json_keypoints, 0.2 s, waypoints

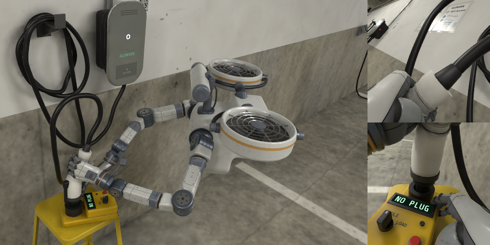R 485 247 716, -11 45 -88, 94 35 6, 96, tips 16 -22 117, 22 114 120, 5 115 121, -12 106 122, -28 103 103. L 575 266 913, 66 -75 3, -65 -58 -49, 0, tips 16 -42 120, 21 -49 124, 4 -42 121, -12 -47 122, -28 -57 109. Camera 264 1474 1770, -8 -88 -48, -99 2 12
{"right": {"points": [498.0, 192.4, 821.7, 430.3, 226.6, 712.1, 538.8, 267.0, 719.0], "thumb": [15.9, -21.9, 117.3], "index": [22.1, 114.0, 119.8], "middle": [5.2, 114.7, 121.1], "ring": [-12.4, 106.4, 122.0], "little": [-27.9, 103.4, 102.8]}, "left": {"points": [495.8, 356.2, 909.3, 568.3, 260.0, 907.7, 581.2, 271.7, 917.6], "thumb": [15.8, -41.5, 120.0], "index": [21.0, -49.3, 124.2], "middle": [4.0, -42.0, 120.7], "ring": [-12.4, -47.1, 121.9], "little": [-27.7, -56.9, 108.5]}}

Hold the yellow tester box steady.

{"right": {"points": [499.5, 190.6, 820.1, 431.0, 224.3, 710.8, 539.8, 264.1, 716.5], "thumb": [15.4, -2.8, 123.3], "index": [19.6, 98.0, 125.2], "middle": [4.3, 106.6, 123.1], "ring": [-12.5, 106.4, 122.1], "little": [-28.0, 103.8, 102.8]}, "left": {"points": [493.6, 357.6, 906.5, 565.9, 261.3, 903.3, 578.9, 272.8, 913.3], "thumb": [20.6, -74.4, 101.6], "index": [18.6, -27.9, 113.0], "middle": [5.2, -38.8, 118.2], "little": [-27.6, -56.4, 108.4]}}
